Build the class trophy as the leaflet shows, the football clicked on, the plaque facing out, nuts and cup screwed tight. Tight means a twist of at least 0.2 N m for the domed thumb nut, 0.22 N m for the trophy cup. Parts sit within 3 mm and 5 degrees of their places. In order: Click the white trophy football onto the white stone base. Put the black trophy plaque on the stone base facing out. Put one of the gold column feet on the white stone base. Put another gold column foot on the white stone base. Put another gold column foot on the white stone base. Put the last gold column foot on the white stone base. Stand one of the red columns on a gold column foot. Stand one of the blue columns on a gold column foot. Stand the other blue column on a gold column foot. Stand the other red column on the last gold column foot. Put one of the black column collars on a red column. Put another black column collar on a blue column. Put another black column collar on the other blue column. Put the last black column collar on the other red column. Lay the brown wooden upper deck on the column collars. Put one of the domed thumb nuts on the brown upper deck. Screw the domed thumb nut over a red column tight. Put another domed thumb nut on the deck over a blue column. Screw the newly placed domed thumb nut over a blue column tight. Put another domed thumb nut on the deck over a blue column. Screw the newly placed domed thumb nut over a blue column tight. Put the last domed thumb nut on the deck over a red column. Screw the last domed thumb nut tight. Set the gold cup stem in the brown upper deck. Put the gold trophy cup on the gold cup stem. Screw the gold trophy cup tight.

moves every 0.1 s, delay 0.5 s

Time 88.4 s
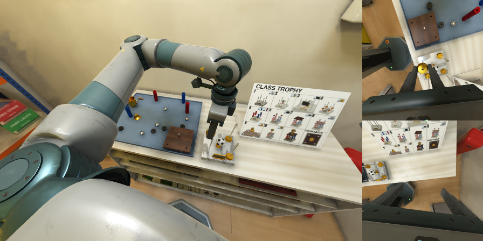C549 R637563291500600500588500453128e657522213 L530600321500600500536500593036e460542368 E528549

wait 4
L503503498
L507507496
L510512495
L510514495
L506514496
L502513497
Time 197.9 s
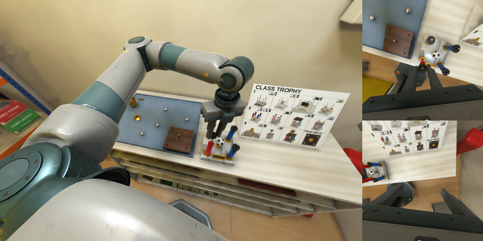C549 R637564291500600500588500453128e658522213 L533605320500600500597500523030e464544368 E528549

L499507499
hold
hold
hold
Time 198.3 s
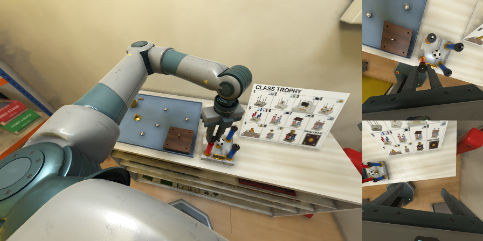C549 R637564291500600500588500453128e658522213 L533609319500600500597500523030e464546368 E528549

hold
L498504500
L498509500
L498512500
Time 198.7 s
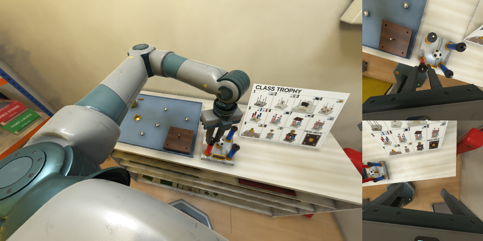C549 R637564291500600500588500453128e658522213 L533612319500600500597500523030e464548368 E528549

L499512499
L499508499
hold
hold
hold
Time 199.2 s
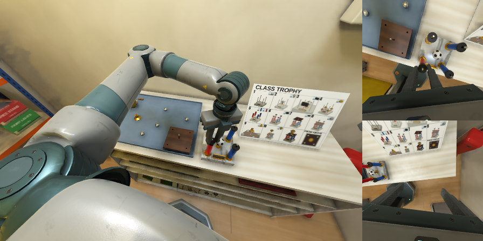C549 R637564291500600500588500453128e658522213 L533613319500600500597500523030e464549368 E528549

L498500500500500500515
L498500500500500500512
hold
L499499500
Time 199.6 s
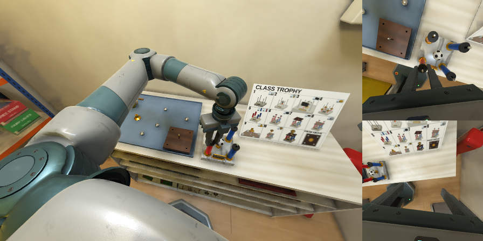C549 R637564291500600500588500453128e658522213 L533617319500600500597500523030e464551368 E528549

hold
hold
L499492499
L499484499
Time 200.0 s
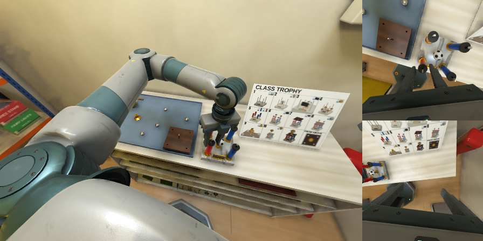C549 R637564291500600500588500453128e658522213 L533617319500600500597500523042e464551368 E528549

L499468499
L496455501500501500500
L486449507500505500500e484467500
L474453515500509500500e468471501
L461475523500513500500e450487503
L453500527499516500500
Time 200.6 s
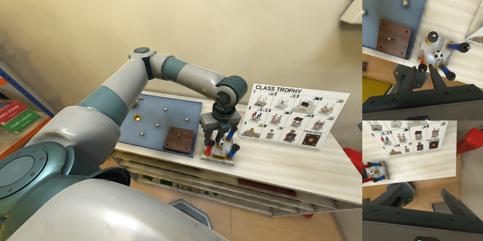C549 R637564291500600500588500453128e658522213 L533615319500600500597500523042e464550368 E528549

L449524529499517500500
L450538529500517501482
L452545528500517501500
L454547527501516501500
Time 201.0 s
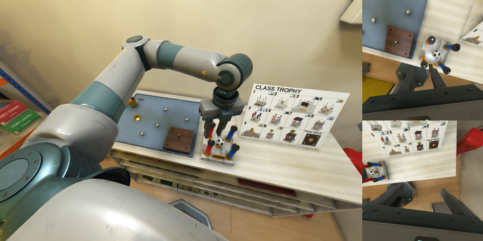C549 R637564291500600500588500453128e657522213 L530601321500600501598500519042e460541368 E528549

L458544524501515500500
L463539521501513500500
L472534516500510500500
L480530511
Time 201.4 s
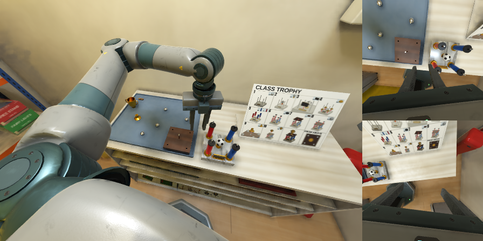C549 R637564291500600500588500453128e658522213 L516604330501600499600499501025e440546369 E528549

L488523506500503500500e485509495
L494516503501502500500e494507497
L497508501e499503499
hold
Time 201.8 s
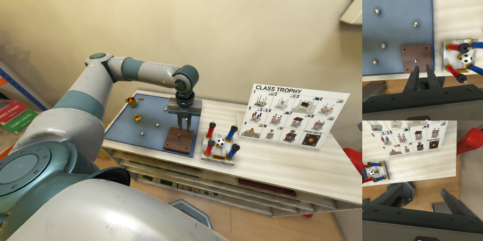C549 R637564291500600500588500453128e658522213 L502619339500600500599500484024e422556366 E528549

L499501499
hold
hold
L499506499
